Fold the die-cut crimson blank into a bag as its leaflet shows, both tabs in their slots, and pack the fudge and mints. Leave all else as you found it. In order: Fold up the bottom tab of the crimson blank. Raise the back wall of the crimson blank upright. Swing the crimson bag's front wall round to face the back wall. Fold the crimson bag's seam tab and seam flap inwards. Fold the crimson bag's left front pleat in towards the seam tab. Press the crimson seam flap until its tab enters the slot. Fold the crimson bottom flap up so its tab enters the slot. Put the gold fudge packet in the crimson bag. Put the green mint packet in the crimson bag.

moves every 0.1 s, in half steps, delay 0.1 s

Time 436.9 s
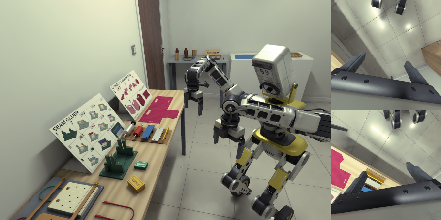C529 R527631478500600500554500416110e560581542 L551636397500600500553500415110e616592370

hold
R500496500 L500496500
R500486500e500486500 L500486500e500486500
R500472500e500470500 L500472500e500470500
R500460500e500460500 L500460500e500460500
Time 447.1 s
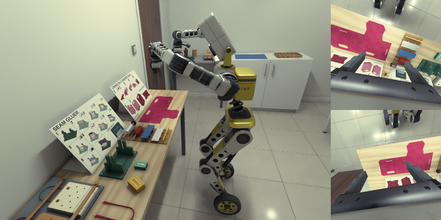C529 R518596609500600500481500402110e586546633 L480601534500600500481500402110e509558469

hold
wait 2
L498500502500502502500
L495502505502506504500
L491504507503512506500
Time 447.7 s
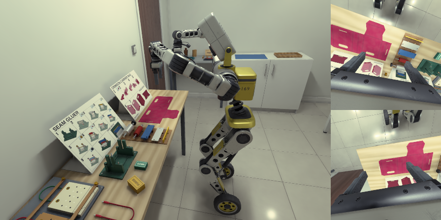C529 R518596609500600500481500402110e586546633 L479601534499600500479500402110e509558469

L489506507503516510500e502496498
L487506512505520511500e504492498
L484506514506522513500e503494496
L480508517506526517500e502496498
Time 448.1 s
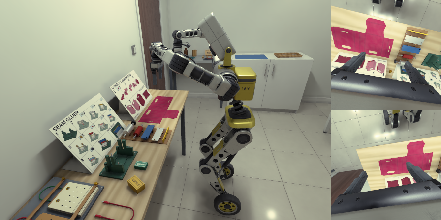C529 R518596609500600500481500402110e586546633 L477603536492600504467501406110e509558468

L476506519504532520500e503496496
L476504521505538522500e503494496
L475504525505542526500e503494494
L473504527504546530500e505494493
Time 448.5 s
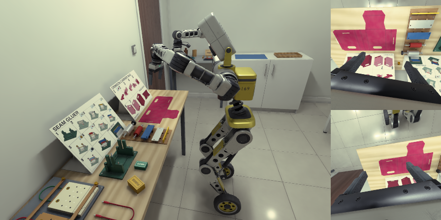C529 R518596609500600500481500402110e586546633 L472604541479597511444498417110e510557467

L475502529502552532500e505494493
L478500533500556534500e505492493
L478498535498560536500e505492493
L482496536497564541500e505492491
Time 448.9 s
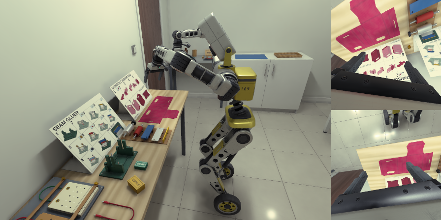C529 R518596609500600500481500402110e586546633 L466604549461588526416478451110e511555466

L489494540493566543500e507492491
L495492541492570547500e507492491
L501490544490574550500e507492491
L512490545488576554500e507490489
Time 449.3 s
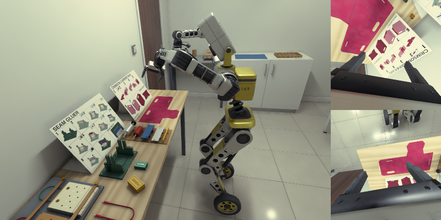C529 R518596609500600500481500402110e586546633 L464603556452577542414450492110e512553464

L524490545487580558500e507490489
L534490546487582562500e508492487
L546488549490586568500e506496487
L563484551493592575500e500502486
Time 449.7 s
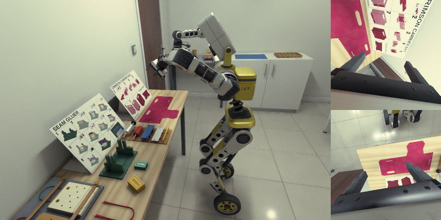C529 R518596609500600500481500402110e586547633 L472601568455557569464418545110e514552462

L577478551501590576500e494508487
L582476546508580567500
L583478536511570557500
L586484526513566553500
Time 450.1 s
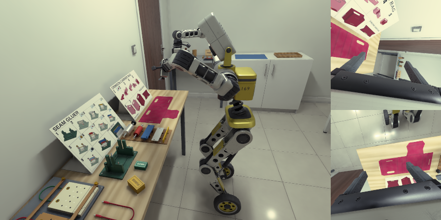C529 R518596609500600500481500402110e586546633 L489596578480537591538417542110e512555459

L592492513512566551500
L599500502510566551500e489522489
L603512489508566551500e487526490
L602524477506566550500e487526490
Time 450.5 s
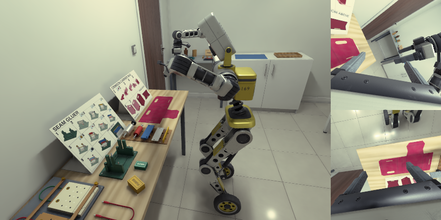C529 R518596609500600500481500402110e586546633 L507595579511529595575435511110e509560457

L597532466506566550500e489524489
L591542455506564550500e489526489
L582550446504564550500e491524489
L569558437502562550500e491524491
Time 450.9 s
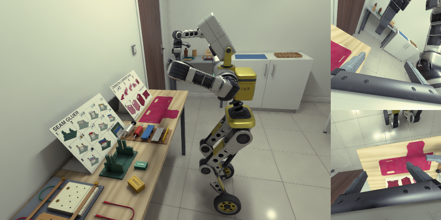C529 R518596609500600500481500402110e586547633 L530604569546537580588472462110e507565455

L554564433500560550500e491524491
L540568431498558549500e491522493
L527572428496556549500e493522493
L514572430496552547500e493524493
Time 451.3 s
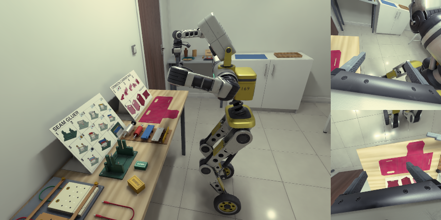C529 R518596609500600500481500402110e586546633 L540619554559558556568502427110e505570453

L500568432494548547500e495520493
L486566435494546547500e495518493
L476562438491544545500e495518495
L471556443491540543500e497514494
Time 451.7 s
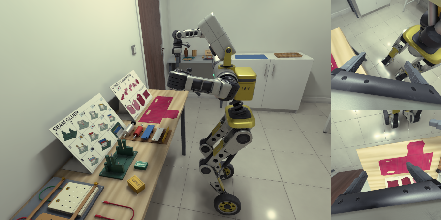C529 R518596609500600500481500402110e586546633 L538633539551579533535516408110e504575451

L465548448491536541500e497514494
L460542453491532541500e497514494
L456534457491530539500e497514494
L457528463490528537500e498514496
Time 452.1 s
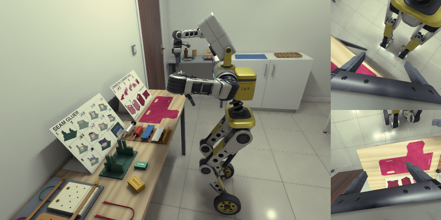C529 R518596609500600500481500402110e586546633 L529643529531594517505516401110e503578449

L458522469492524535500e500508496
L459516475494520533500e500508496
L461510477494518531500e500508496
L463508480493516527500e500506498
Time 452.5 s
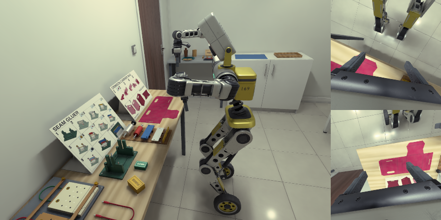C529 R518596609500600500481500402110e586546633 L520647523508599508486510402110e503581448

L468504484495514523500e500508498
L472502487494510521500e500504498
L475500491496508519500e500502498
L479500493498508514500e500504498
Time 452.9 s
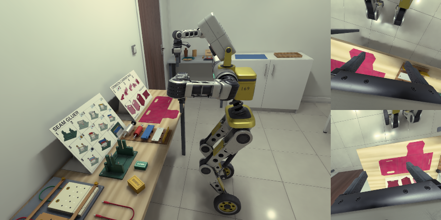C529 R518596609500600500481500402110e586547633 L514647520493600505476503403110e503582447

L485498494497506510500e500502498
L489500495499502508500e500504500
L494500499499502504500
hold
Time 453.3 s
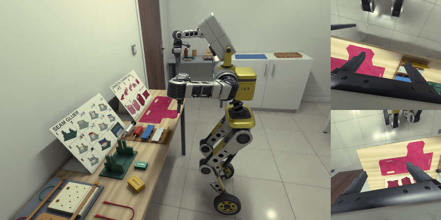C529 R518596609500600500481500402110e586546633 L511647519487599504473500404110e503582447

L500500500500500500500
hold
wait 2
R498500502500498502500
R495500505499498506500
